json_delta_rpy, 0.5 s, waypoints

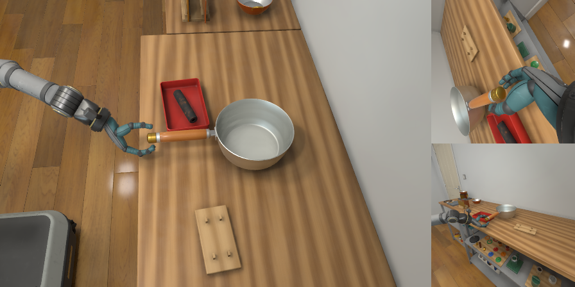R 656 7 75, 100 2 0, 1 -50 -87, 47, tips 13 10 104, 21 69 105, 5 70 105. Base. Camera 731 -594 868, 9 58 -81, 99 -11 4

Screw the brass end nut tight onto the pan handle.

{"arm": {"position": {"x": 0.7, "y": -1.4, "z": -2.0}, "rotation": {"roll": 0.3, "pitch": 0.1, "yaw": -0.1}, "grip": 0.44, "thumb": {"thumb_x": 0.0, "thumb_y": 6.0, "thumb_z": 0.0}, "index": {"index_x": -1.0, "index_y": -5.0, "index_z": 0.0}, "middle": {"middle_x": 0.0, "middle_y": -5.0, "middle_z": 0.0}}}
